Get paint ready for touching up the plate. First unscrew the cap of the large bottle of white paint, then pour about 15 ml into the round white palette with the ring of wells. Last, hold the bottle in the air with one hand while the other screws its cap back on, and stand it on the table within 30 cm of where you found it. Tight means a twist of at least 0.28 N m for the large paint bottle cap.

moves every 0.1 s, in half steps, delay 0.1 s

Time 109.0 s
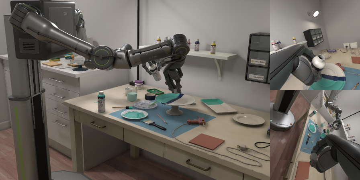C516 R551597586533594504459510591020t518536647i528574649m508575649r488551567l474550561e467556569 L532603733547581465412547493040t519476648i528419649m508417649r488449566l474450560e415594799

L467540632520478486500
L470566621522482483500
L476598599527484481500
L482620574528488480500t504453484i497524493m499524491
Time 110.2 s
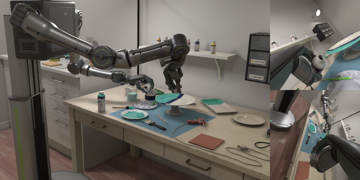C516 R551597586534594504459510591020t518536647i528574649m508575649r488551567l474550561e467556569 L527647763569572501428569501040t519477648i529420649m507419650r488449566l474450560e390607783

hold
hold
hold
hold
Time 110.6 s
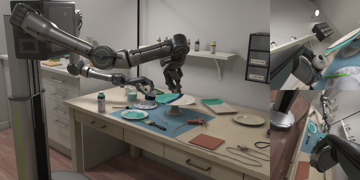C516 R551597586533594504459510591020t518536647i528574649m508575649r488551567l474550561e467556569 L527649763569572502428569502040t519477648i529420649m507419650r488449566l474450560e390608782

hold
hold
L499498499
hold
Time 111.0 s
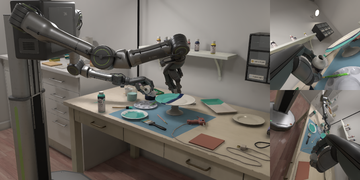C516 R551597586533594504459510591020t518536647i528574649m508575649r488551567l474550561e467556569 L527649763569572502428569502040t519477648i529420649m507419650r488449566l474450560e390608782

hold
L497496497
L497496497501500499500
hold
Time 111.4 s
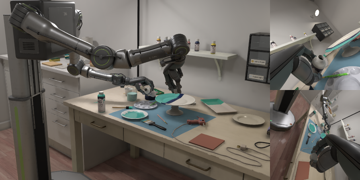C516 R551597586533594504459510591020t518536647i528574649m508575649r488551567l474550561e467556569 L527649763569572502428569502040t519477648i529420649m507419650r488449566l474450560e390608782

L496498499504500501500
L493502496509500506500
L491506492516500510500
L493506493520500514500
